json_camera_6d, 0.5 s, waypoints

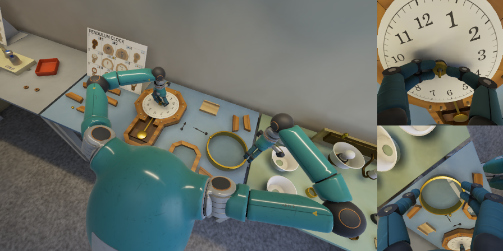R 303 125 804, -8 56 82, -81 44 -38, 80, tips 0 -49 145, 12 48 146, -12 48 146. L -176 -142 1128, -8 56 83, 73 60 -34, 18, tips 0 19 129, 12 -16 131, -12 -17 131. Base. Camera 907, 7 -56 -82
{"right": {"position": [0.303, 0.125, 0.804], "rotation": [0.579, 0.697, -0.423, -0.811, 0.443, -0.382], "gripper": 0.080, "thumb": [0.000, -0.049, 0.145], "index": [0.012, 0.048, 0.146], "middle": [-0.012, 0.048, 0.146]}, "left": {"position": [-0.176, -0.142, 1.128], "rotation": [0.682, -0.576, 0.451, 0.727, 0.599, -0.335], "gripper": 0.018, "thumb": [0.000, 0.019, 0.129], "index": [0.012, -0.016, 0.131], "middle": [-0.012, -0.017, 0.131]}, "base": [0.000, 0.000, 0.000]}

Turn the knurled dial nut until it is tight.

{"right": {"position": [0.303, 0.125, 0.803], "rotation": [0.579, 0.697, -0.422, -0.811, 0.443, -0.382], "gripper": 0.080, "thumb": [0.000, -0.050, 0.145], "index": [0.012, 0.049, 0.146], "middle": [-0.012, 0.048, 0.146]}, "left": {"position": [-0.177, -0.139, 1.128], "rotation": [0.955, 0.279, -0.102, -0.288, 0.784, -0.551], "gripper": 0.004, "thumb": [0.000, 0.014, 0.127], "index": [0.012, -0.010, 0.128], "middle": [-0.012, -0.010, 0.128]}, "base": [0.000, 0.000, 0.000]}
